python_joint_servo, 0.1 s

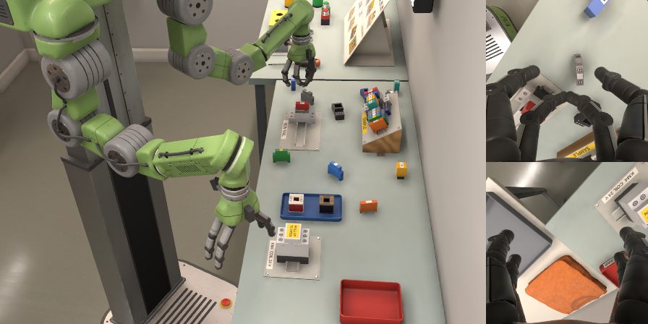R joints 1 -19 87 48 114 155 43, 486 -205 193, 0 0 -100, 35 94 0, 126, tips 18 -74 147, 18 74 147, -18 74 147, -18 -74 147. L joints 75 -1 47 63 55 -141 -134, 198 626 93, 0 -1 -100, 40 92 -1, 67, tips 18 42 147, 18 -42 147, -18 -4 146, -18 5 146. Torso joints 799. Base. Camera 1037 -947 1142, -46 64 -62, 84 53 -7
right.servo_j([0.023, -0.337, 1.517, 0.835, 1.991, 2.703, 0.749])
right.gripper.move(0.126)
right.move_thumb(0.018, -0.074, 0.147)
right.move_index(0.018, 0.074, 0.147)
right.move_middle(-0.018, 0.074, 0.147)
right.move_ring(-0.018, -0.074, 0.147)
left.servo_j([1.307, -0.014, 0.828, 1.092, 0.962, -2.466, -2.333])
left.gripper.move(0.067)
left.move_thumb(0.018, 0.042, 0.147)
left.move_index(0.018, -0.042, 0.147)
left.move_middle(-0.018, -0.004, 0.146)
left.move_ring(-0.018, 0.005, 0.146)
torso.move(0.799)
base.move(0.000, 0.000, 0.000)

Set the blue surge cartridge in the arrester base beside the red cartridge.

right.servo_j([0.023, -0.338, 1.517, 0.837, 1.990, 2.703, 0.749])
left.servo_j([1.378, 0.119, 0.765, 0.964, 0.873, -2.343, -2.121])
left.move_thumb(0.018, 0.041, 0.147)
left.move_middle(-0.018, 0.036, 0.115)
left.move_ring(-0.018, -0.036, 0.114)
